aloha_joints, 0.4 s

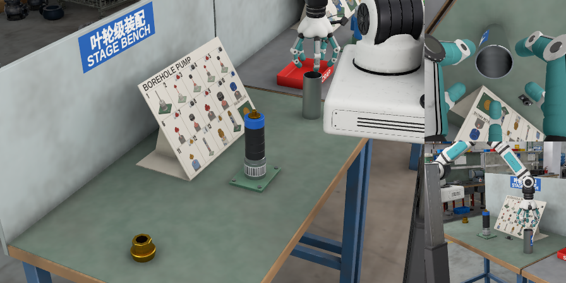R joints 65 45 97 0 38 -136, 298 -505 193, 0 0 -100, 33 94 0, 82, tips 0 -49 146, 47 -15 146, 29 39 146, -29 40 146, -47 -15 146. Torso joints 867. Base. Camera 14 1334 951, 28 -82 -49, -95 -30 -5
[1.132, 0.779, 1.693, 0.006, 0.669, -2.374, 0.52, 0.000, -0.049, 0.146, 0.047, -0.015, 0.146, 0.029, 0.039, 0.146, -0.029, 0.040, 0.146, -0.047, -0.015, 0.146, 0.867, 0.000, 0.000, 0.000]

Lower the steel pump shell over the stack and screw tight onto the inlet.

[1.131, 0.810, 1.682, 0.007, 0.650, -2.373, 0.46, 0.000, -0.044, 0.146, 0.043, -0.014, 0.146, 0.026, 0.035, 0.146, -0.026, 0.036, 0.146, -0.043, -0.014, 0.146, 0.867, 0.000, 0.000, 0.000]
